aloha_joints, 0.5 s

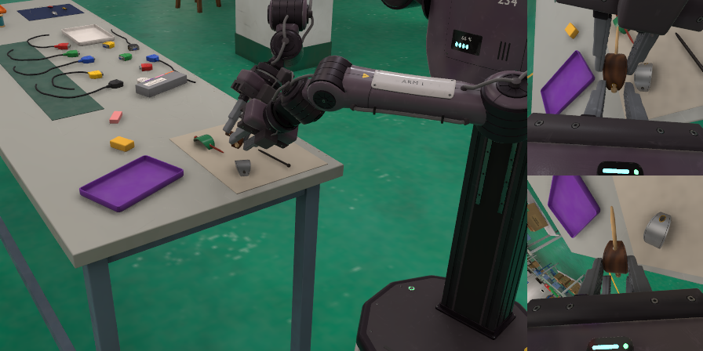R joints 5 107 -27 134 -26 -29 50, 469 -351 96, 69 -3 -73, -67 36 -65, 33. L joints 72 -8 -80 61 -46 -1 17, 488 -316 94, 3 -77 -64, -73 42 -54, 24. Torso joints 664. Camera 1278 529 655, -62 -61 -49, -71 71 1
[1.251, -0.147, -1.391, 1.071, -0.797, -0.012, 0.291, 0.22, 0.085, 1.868, -0.474, 2.331, -0.459, -0.500, 0.874, 0.30, 0.664]

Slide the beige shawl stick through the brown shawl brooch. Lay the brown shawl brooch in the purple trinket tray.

[1.274, 0.016, -1.371, 1.222, -0.836, 0.020, 0.316, 0.22, 0.056, 1.637, -0.295, 2.136, -0.680, -0.431, 0.895, 0.00, 0.664]
